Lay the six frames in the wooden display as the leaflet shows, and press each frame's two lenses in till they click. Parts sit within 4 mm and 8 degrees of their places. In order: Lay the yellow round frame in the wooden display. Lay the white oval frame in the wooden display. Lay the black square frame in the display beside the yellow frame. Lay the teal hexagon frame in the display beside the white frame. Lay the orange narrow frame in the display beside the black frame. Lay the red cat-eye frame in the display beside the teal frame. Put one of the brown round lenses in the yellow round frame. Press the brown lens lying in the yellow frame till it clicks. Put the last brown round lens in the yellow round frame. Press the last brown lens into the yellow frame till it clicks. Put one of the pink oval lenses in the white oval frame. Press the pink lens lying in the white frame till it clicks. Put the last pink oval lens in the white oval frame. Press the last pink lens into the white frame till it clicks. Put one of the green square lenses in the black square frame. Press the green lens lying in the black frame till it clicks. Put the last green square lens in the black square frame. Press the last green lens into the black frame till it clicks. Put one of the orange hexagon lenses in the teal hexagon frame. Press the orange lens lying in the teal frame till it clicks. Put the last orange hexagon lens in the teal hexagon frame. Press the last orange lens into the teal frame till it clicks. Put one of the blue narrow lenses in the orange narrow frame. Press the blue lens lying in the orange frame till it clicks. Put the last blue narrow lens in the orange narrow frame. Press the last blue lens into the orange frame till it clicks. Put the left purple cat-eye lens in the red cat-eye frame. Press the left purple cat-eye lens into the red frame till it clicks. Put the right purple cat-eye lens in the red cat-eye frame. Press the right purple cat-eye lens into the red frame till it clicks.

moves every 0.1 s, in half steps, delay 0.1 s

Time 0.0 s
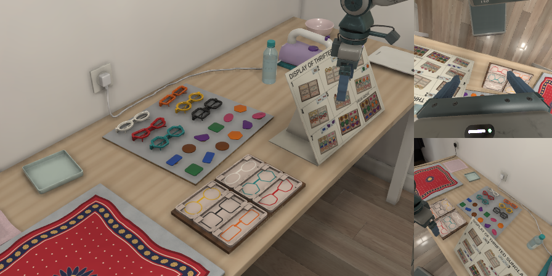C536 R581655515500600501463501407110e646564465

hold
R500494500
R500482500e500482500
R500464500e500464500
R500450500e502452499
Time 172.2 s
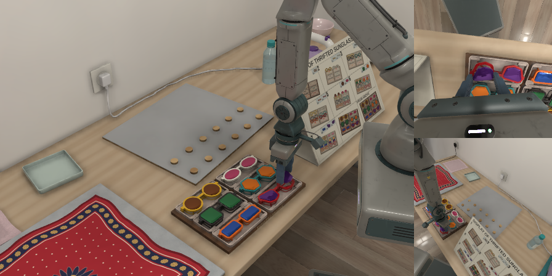C536 R546724509500600500449500414047e552577508

hold
R503506501
R503512501
R503516501
R501514502
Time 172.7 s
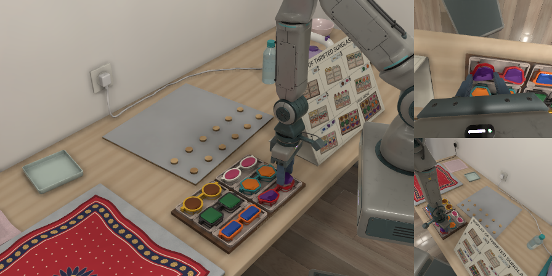C536 R547726509500600500449500414047e551579509

R500510500
R500504500500500500510
R500502500500500500509
hold
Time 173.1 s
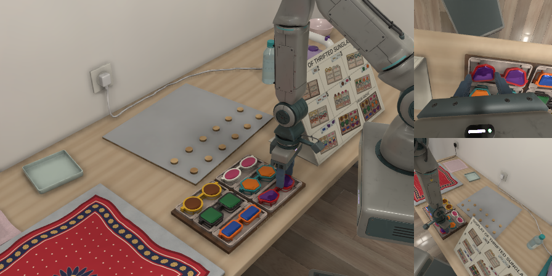C536 R547727510500600500449500414057e550580510

hold
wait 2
R500492500
R502486499
R503484498
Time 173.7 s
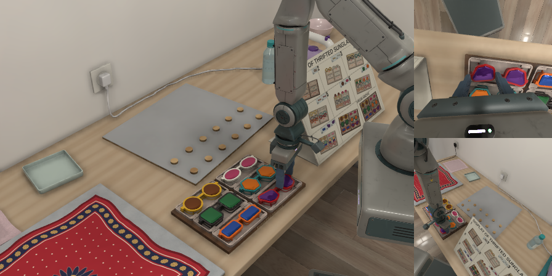C536 R547726510500600500450500414056e551579509

R507488495500500500460
R505494494500500500460
R505500494500500500472
R502506496
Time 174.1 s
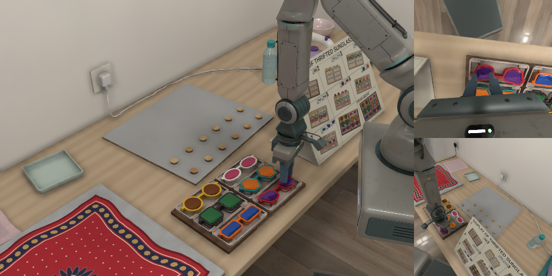C536 R548724509500600500449500414015e552578508

R502510499
R500514500
R500518500
R500522500
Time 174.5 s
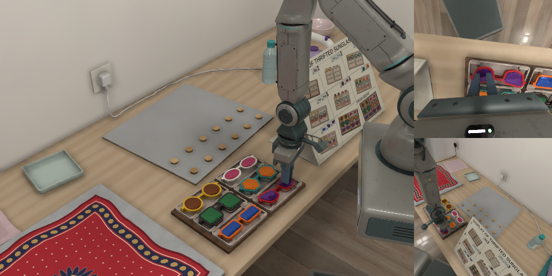C536 R548726508500600500449500414014e550580510

R500526500
R500526500
hold
hold
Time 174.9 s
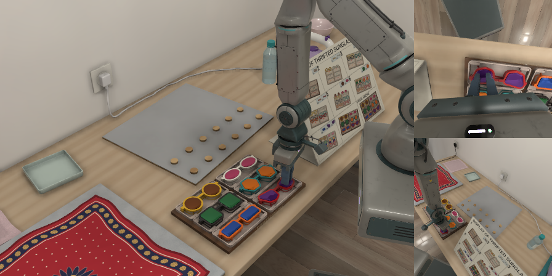C536 R548727508499600500449500414014e550581510

R500520500
R500510500
R504482499
R508448497500500500540
R515414494500500500540
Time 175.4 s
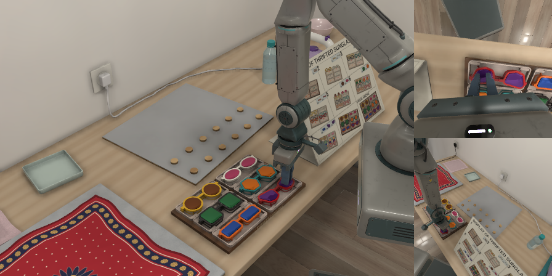C536 R549725508500600500449500414014e554576507

R522402490500500500540
R517428493499500498540
R508468497499500498540
R501496502501500497522
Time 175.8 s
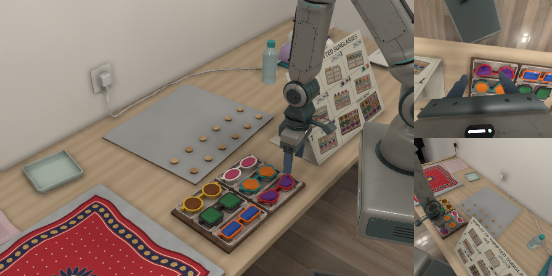C536 R552708507500600500450500414098e566563499

hold
R500500500500500500500
hold
R500500500
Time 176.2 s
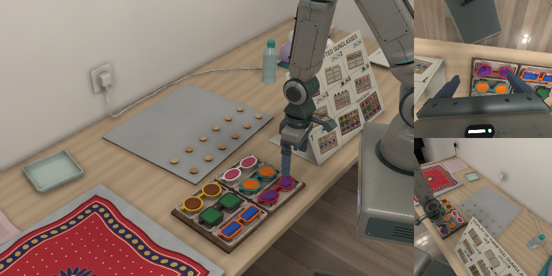C536 R552708507500600500449500414110e566563498

hold
hold
hold
hold
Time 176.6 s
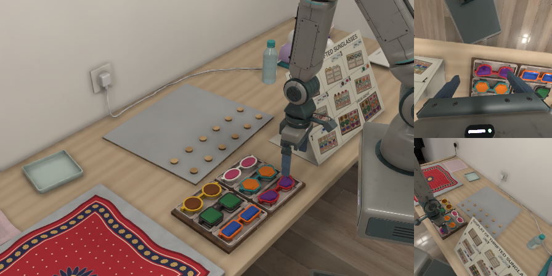C536 R552708507500600500449500414110e566563498

hold
hold
hold
hold
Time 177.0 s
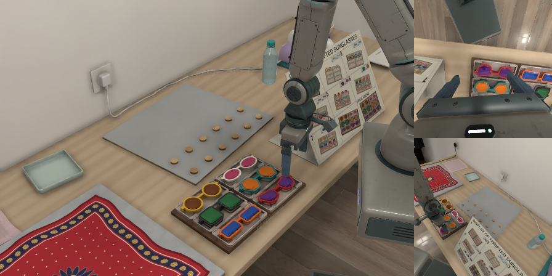C536 R552708507500600500449500414110e566563498

hold
hold
hold
hold
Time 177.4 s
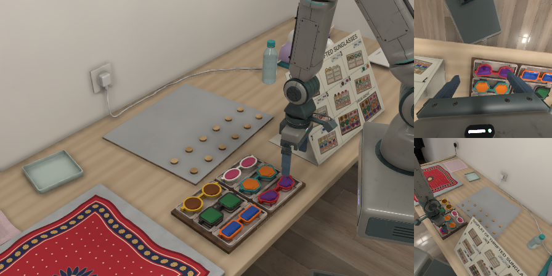C536 R552708507500600500449500414110e566563498

done
